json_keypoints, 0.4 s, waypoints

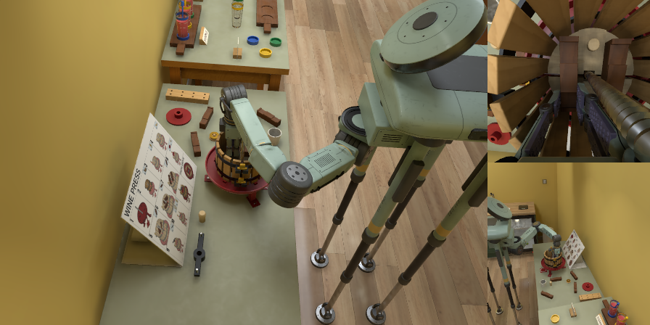R 614 -80 139, -3 -7 -100, -2 100 -6, 25. Base. Camera 611 920 1180, -3 -67 -74, -100 -3 6
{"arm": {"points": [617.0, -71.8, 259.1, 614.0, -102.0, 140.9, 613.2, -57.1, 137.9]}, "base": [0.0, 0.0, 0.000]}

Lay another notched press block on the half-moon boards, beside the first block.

{"arm": {"points": [616.5, -70.8, 255.5, 613.4, -88.6, 136.4, 613.0, -68.7, 135.1]}, "base": [0.0, -0.2, 0.000]}
